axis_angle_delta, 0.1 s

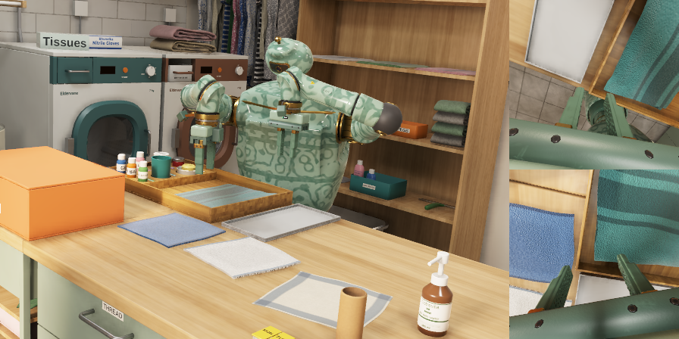R 643 -56 141, -1 1 -100, -100 -5 1, 66. L 433 107 173, 1 1 -100, -19 -98 -1, 30. Base. Camera 2216 699 545, -91 -35 -22, -38 92 8

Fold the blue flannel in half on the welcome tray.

right position: 0.8 -0.2 -0.4; rotation: 0.00 0.01 -1.00 7.0
left position: 0.0 0.0 0.0
base: 0.0 0.0 0.0
